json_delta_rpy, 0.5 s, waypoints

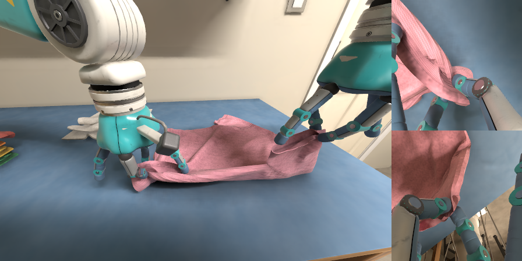R 351 -195 136, 0 0 -100, -99 -14 0, 0, tips 0 -15 121, 83 0 119, 0 -2 122, -76 0 122. L 326 109 62, -1 0 -100, -99 -15 1, 0, tips 0 1 123, 75 0 122, 0 -12 123, -76 0 122. Base. Head 3 32. Camera 166 4 254, 85 4 -52, 5 -100 0

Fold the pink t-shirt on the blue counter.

{"right": {"position": {"x": 64.2, "y": 16.7, "z": -4.1}, "rotation": {"roll": 0.0, "pitch": -0.1, "yaw": 0.0}, "thumb": {"thumb_x": 0.0, "thumb_y": 22.4, "thumb_z": -14.7}, "index": {"index_x": 2.1, "index_y": 0.0, "index_z": -1.7}, "middle": {"middle_x": 0.0, "middle_y": -30.5, "middle_z": -31.9}, "ring": {"ring_x": -0.1, "ring_y": 0.0, "ring_z": -0.2}}, "left": {"position": {"x": 17.9, "y": 3.1, "z": -5.6}, "thumb": {"thumb_x": 0.0, "thumb_y": -25.6, "thumb_z": -21.5}, "index": {"index_x": 0.4, "index_y": 0.0, "index_z": -0.1}, "middle": {"middle_x": 0.0, "middle_y": 36.0, "middle_z": -30.5}, "ring": {"ring_x": 0.4, "ring_y": 0.0, "ring_z": 0.2}}, "head": {"pan": -0.1, "tilt": 0.0}}
